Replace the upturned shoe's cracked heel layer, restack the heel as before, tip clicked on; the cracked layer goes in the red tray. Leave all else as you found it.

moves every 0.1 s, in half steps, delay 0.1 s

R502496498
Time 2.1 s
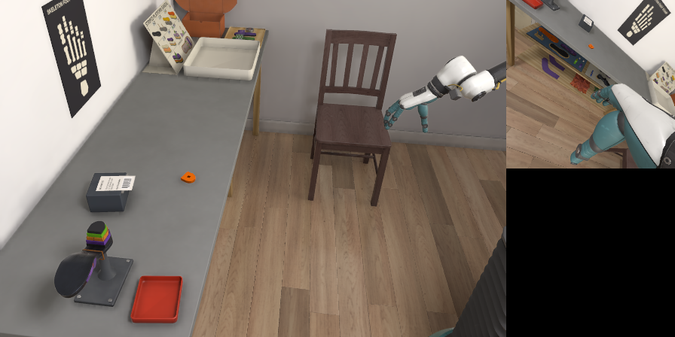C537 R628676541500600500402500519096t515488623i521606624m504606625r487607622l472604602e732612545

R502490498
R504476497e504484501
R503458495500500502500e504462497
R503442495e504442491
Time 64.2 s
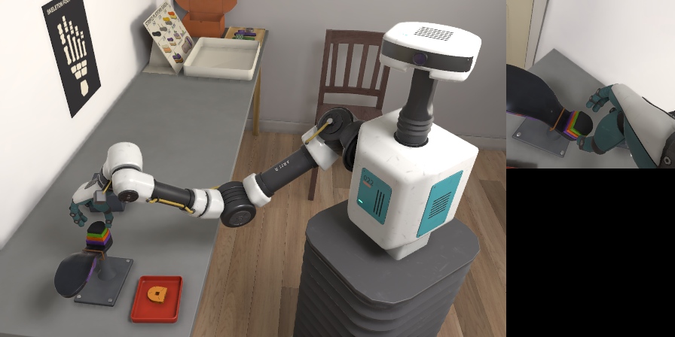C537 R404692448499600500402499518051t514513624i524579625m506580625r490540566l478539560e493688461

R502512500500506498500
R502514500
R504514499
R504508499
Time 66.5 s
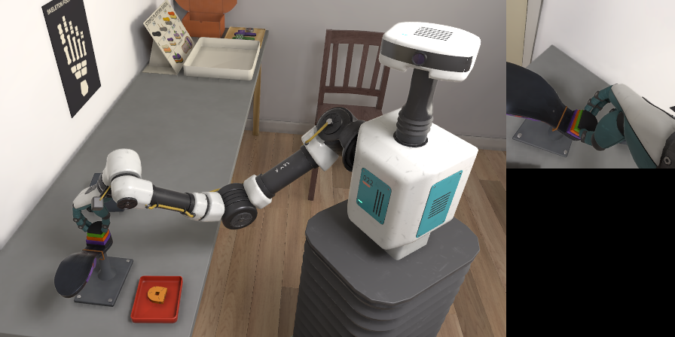C537 R404696448500600500402500521031t515523624i524570626m506570625r490540562l479540556e494689460

hold
Rr500501497l500501498
hold
Rt501508499i500495499m500496499
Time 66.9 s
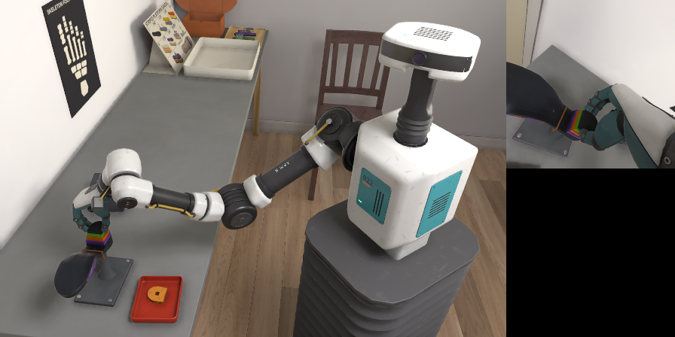C537 R404696448500600500402500521031t515523624i524570626m506570625r490541558l479540553e494689460

R504496499500502500500t500503500i500498500m500499500r500499501l500499501
Rt500499500i500501500m500501500
R504496497500502500500t500497500i500503500m500503500
R504494497t500495500i500505500m500505500
R502478500t500485499i499516499m500516499r500500502l500500502
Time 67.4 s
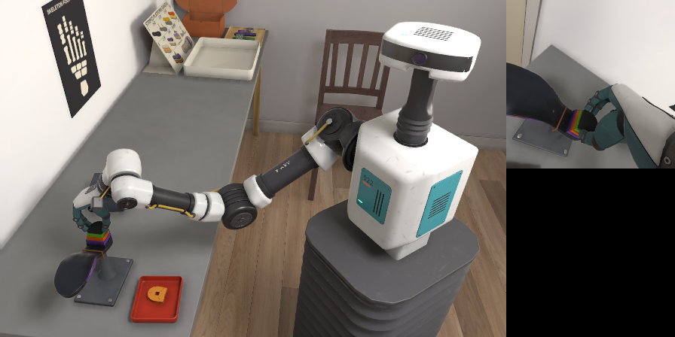C537 R404696448500600500403500522035t515522625i524572626m506572626r491540559l478540554e494689460

R502456502500498500500t500487500i500513500m500513500l500500504
R504438511t500491500r500501504
R508430521i500502500r500500504l501500504
R511426534r499501503l501500502
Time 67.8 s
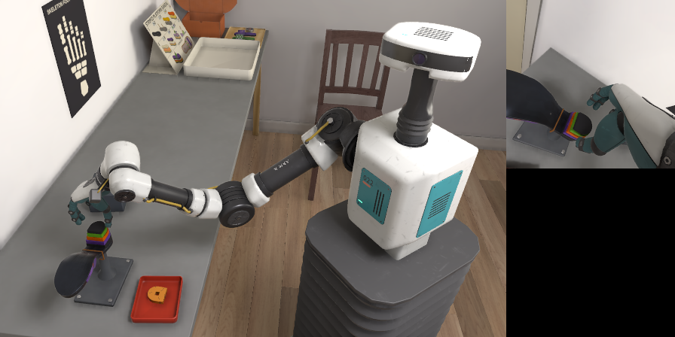C537 R404690448500600499402500522062t515508625i524586626m507586626r491540561l478539557e492686459

R513428540r500500502
R512442536r500500502
R510456527
R505474513
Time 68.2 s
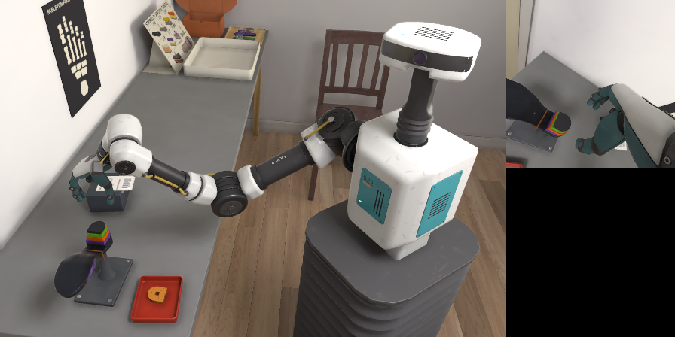C537 R406677456500600499402500522064t515507625i524586626m507586626r490540565l479539559e488681464

Rl500500501
R504496499
hold
hold
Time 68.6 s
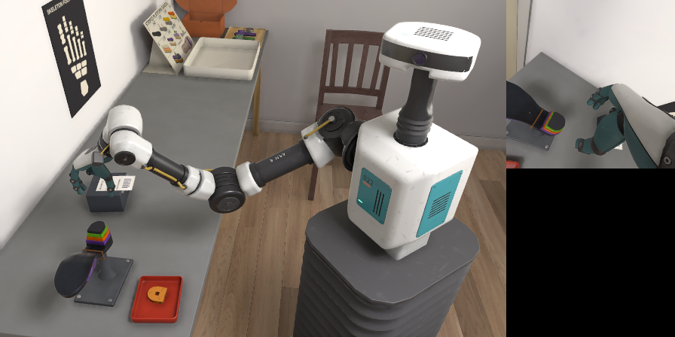C537 R406674457500600499402500522064t515507625i524586626m507586626r490540566l479539560e487679465

hold
hold
hold
hold
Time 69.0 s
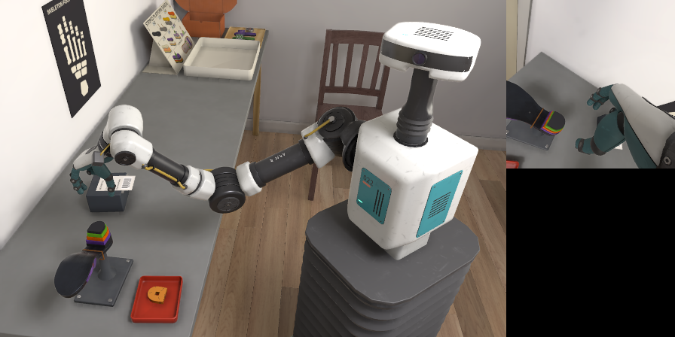C537 R406674457500600499402500522064t515507625i524586626m507586626r490540566l479539560e487679465

hold
hold
hold
hold
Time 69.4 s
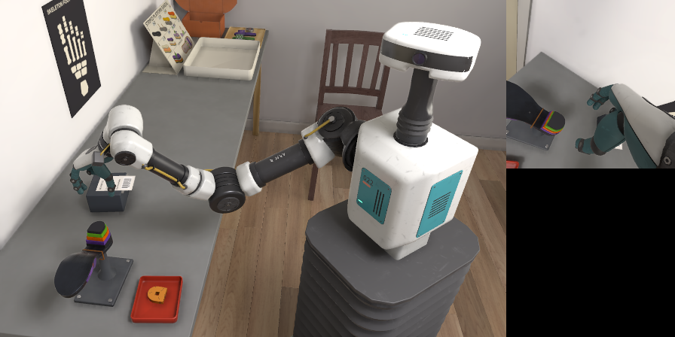C537 R406674457500600499402500522064t515507625i524586626m507586626r490540566l479539560e487679465

done
